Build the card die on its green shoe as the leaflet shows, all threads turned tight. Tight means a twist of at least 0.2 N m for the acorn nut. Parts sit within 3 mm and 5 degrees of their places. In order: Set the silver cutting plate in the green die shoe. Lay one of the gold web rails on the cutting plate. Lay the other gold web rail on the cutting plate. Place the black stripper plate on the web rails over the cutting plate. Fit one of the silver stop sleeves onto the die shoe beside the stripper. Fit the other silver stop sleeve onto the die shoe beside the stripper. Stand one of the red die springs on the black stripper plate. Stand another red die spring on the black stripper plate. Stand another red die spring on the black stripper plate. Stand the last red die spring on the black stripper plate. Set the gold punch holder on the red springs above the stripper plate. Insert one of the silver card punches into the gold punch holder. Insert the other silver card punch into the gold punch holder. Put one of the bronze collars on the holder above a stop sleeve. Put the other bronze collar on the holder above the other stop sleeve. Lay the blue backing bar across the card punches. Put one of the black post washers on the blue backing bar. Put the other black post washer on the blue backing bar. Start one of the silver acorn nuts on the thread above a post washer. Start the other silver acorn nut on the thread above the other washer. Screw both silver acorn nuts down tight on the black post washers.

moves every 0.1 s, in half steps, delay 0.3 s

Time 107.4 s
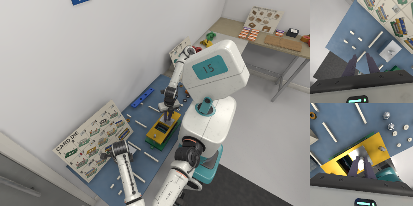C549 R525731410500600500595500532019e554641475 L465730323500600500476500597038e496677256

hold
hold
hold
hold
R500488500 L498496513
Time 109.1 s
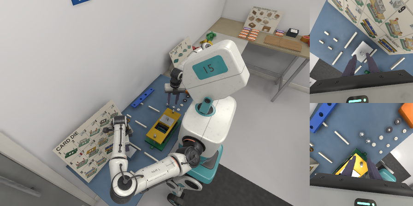C549 R535720442500600499600500502043e590645494 L460730358501600500475501597038e474656285

R534512611503530499500
R536512612503530499500
R536512612503530499500
R536510612503530499500
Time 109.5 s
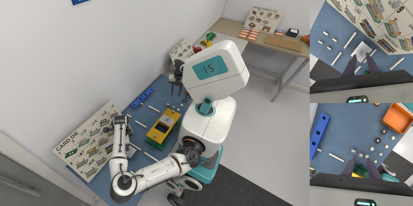C549 R544722466499600499598500479043e612657499 L460730358500600500475500597038e474656285

R536510612503530499500
R536512612504530497500
R536514612504530497500
R533514608503528499500
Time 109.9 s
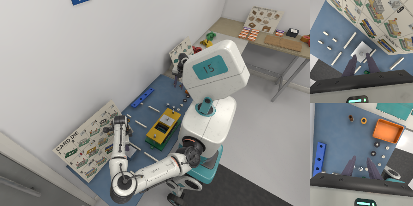C549 R552724489499600498591500458043e626668498 L460730358500600500475500597038e474656285

R532514603503528499500
R526512587503524499500
R517510560503516499500
R509506536504508500500
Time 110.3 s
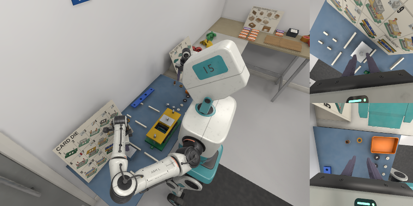C549 R559727510500600499580499441043e632674496 L460730358500600500475500597038e474656285

hold
hold
hold
L500514500
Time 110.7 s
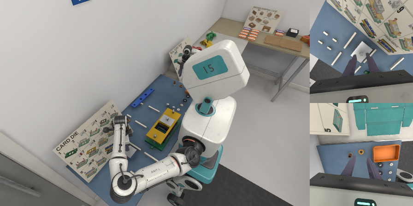C549 R564729526500600499570500429043e632674496 L460730358500600500475500597038e474656285

L500530500
L500542500
L497542501
L500536500
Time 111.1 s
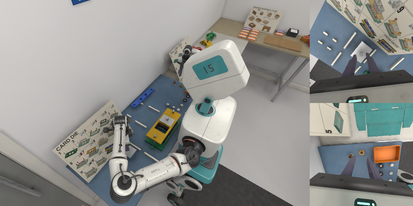C549 R564729527500600500570500429043e632674496 L460730358500600500475500597038e474657285

L500524500
L500512500
hold
hold
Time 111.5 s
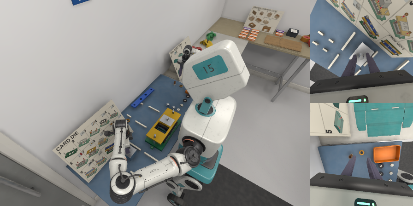C549 R564729527500600500570500429043e632674496 L460740358500600500475500597038e473660285

hold
L500500500500500500462
hold
hold
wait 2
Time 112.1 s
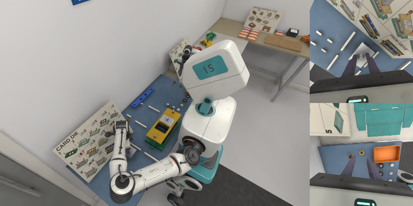C549 R564729527500600500570500429043e632674496 L460741358500600500475500597038e473660285

hold
L500486500
L502464501e505484498
L511434510e507470504
L528406520e508458511
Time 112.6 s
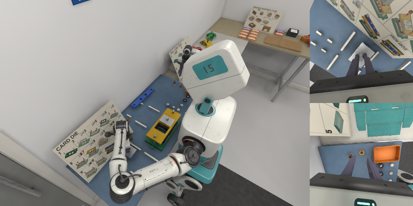C549 R564729527500600500570500429043e632674496 L460741358500600500475500597020e473660285

L544402533
R502500501 L556412541
L562420542
L563422544
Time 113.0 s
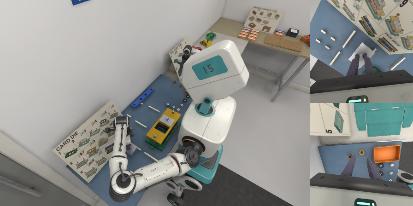C549 R564729527500600500570500429043e632674496 L463730360501600500475501597020e474655286

L566426546e508448546
L570434548e511446550
L574452552e512450557
L581476558e511456568
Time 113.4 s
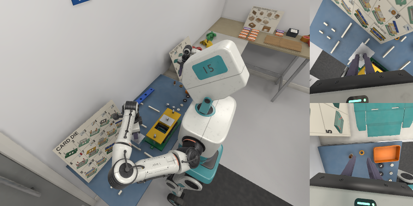C549 R564729527500600500570500429043e632674496 L476713369500600500475501597020e474645294

L586492561e512460575
L589498560e516464581
L583510557e516472581
L574530552e516482581
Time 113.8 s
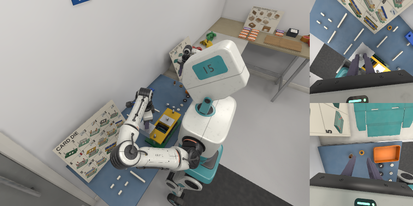C549 R564729527500600500570500429043e632674496 L492703380500600500475500597020e477634307

L556542539e511492568
L531542522e503502544
L512528508e498506521
L499510502e499504506
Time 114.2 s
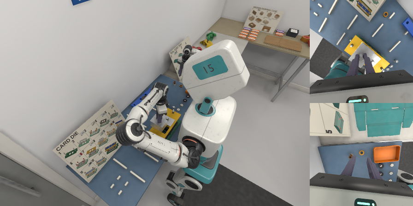C549 R564729527500600500570500429043e632674496 L511707393500600500475500597020e480628325

Le501502498
hold
hold
L502502496
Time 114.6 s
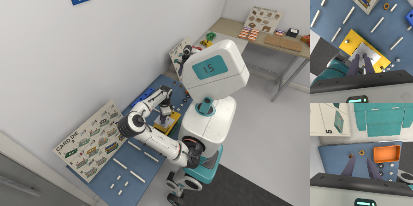C549 R564729527500600500570500429043e632674496 L515715396500600500475500597020e480629332

L503512495
L500514496
L500512500
L500522500
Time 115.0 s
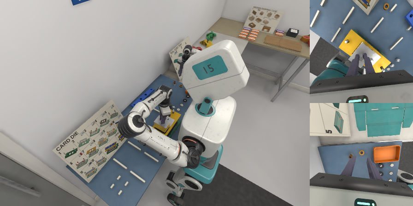C549 R564729527500600500570500429043e632674496 L515715396500600500475500597020e480629332

L501534498
R500500500 L501540498
L500538500
L500526500e498506513
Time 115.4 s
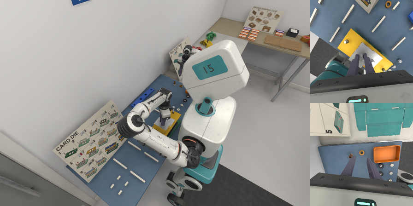C549 R564729527500600500570500429043e632674496 L515721395500600500475500597020e479631333

L500512500e501500507
L501502498e501500503
L501496498
hold
